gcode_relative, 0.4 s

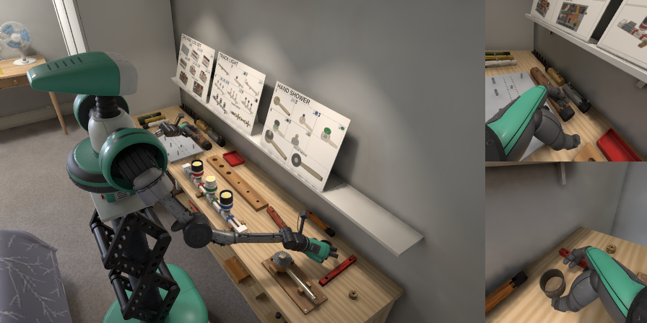R 596 -504 59, 61 31 -73, 44 -90 -1, 69, tips 15 5 124, 24 89 126, 6 89 125, -10 40 66, -21 39 60. L 498 418 150, 73 -27 -63, -34 -94 0, 66, tips 15 -6 124, 24 -87 125, 7 -88 125, -10 -40 66, -21 -39 59. Base. Camera -154 -1060 1096, 44 69 -58, 84 -54 1

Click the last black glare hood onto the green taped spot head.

T1 G91 G1 X22.7 Y11.7 Z-21.9 A-1.2 B1.9 C-4.5 S68.4
T2 G91 G1 X0.0 Y0.0 Z0.0 A0.0 B0.0 C0.0 S65.8
